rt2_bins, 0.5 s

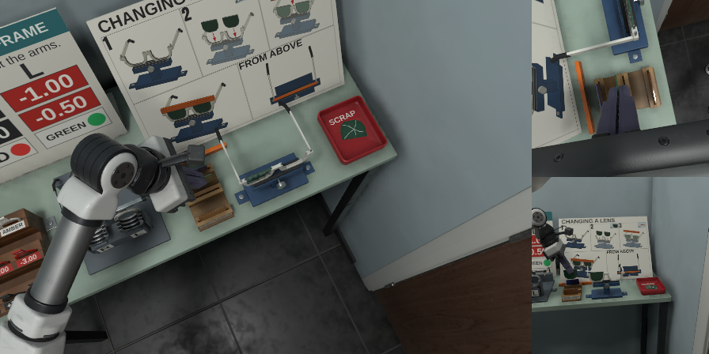R 779 -70 104, 5 -45 -89, -99 -12 0, 1. Camera 505 -102 880, 30 -10 -95, -31 -95 1

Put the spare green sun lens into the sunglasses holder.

0 124 70 167 131 129 129 255
